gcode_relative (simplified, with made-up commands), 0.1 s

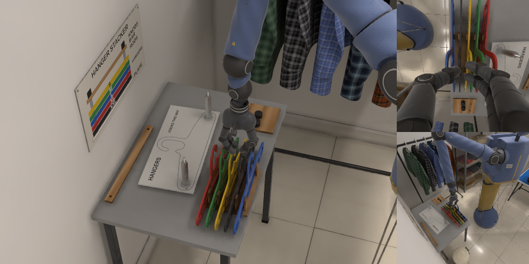R 219 -707 1019, 0 -1 -100, 49 -87 1, 8, tips 0 -16 177, 15 14 178, -15 15 178. Base. Camera 1211 303 2504, -45 -55 -71, -75 66 -3

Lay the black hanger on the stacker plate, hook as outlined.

G91 G1 X-0.6 Y0.6 Z-0.1 A0.0 B0.0 C0.0 S8.2
